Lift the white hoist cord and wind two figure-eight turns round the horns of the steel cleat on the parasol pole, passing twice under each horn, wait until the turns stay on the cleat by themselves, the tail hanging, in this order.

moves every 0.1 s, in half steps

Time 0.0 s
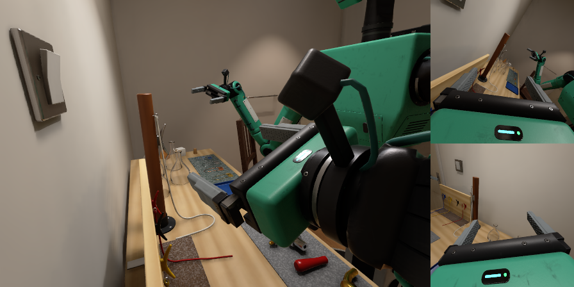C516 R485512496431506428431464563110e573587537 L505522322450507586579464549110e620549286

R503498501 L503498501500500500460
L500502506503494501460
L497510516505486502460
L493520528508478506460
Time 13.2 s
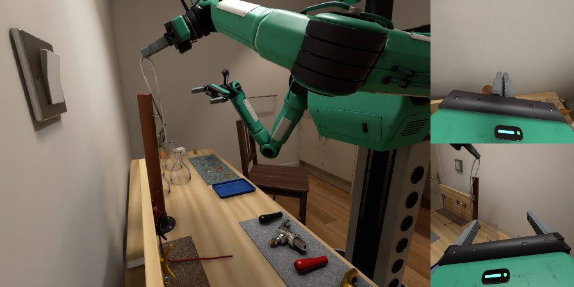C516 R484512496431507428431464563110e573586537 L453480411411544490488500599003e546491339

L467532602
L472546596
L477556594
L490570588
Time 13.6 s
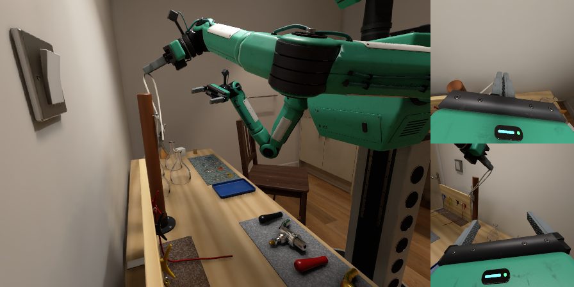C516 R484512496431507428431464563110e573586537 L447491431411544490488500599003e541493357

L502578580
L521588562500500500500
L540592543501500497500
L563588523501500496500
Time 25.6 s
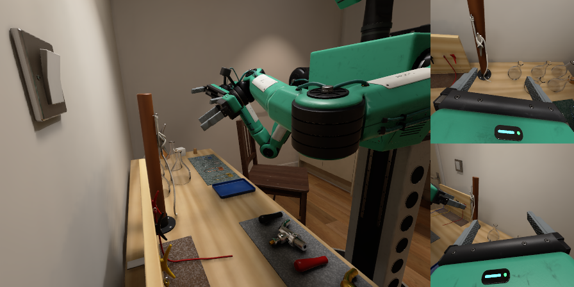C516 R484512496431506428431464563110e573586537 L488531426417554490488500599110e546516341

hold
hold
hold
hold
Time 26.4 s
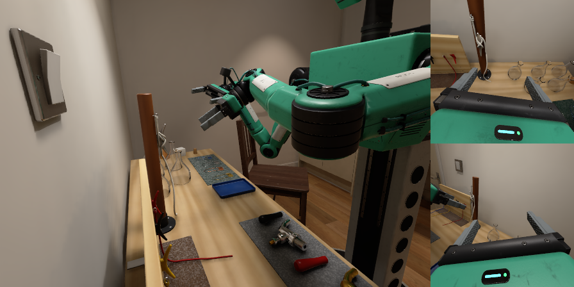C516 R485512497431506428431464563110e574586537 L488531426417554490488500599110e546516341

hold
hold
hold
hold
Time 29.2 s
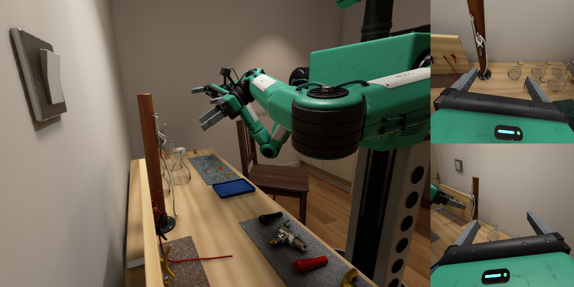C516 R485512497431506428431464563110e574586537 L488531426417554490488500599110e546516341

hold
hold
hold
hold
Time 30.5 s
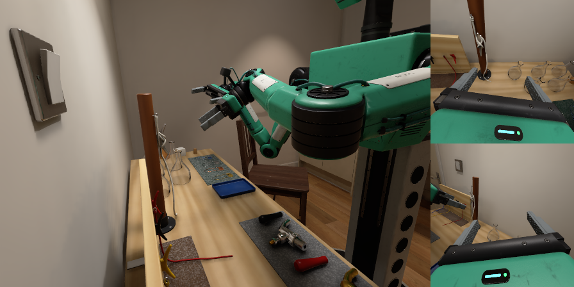C516 R485512497431506428431464563110e574586537 L488531426417554490488500599110e546516341

done
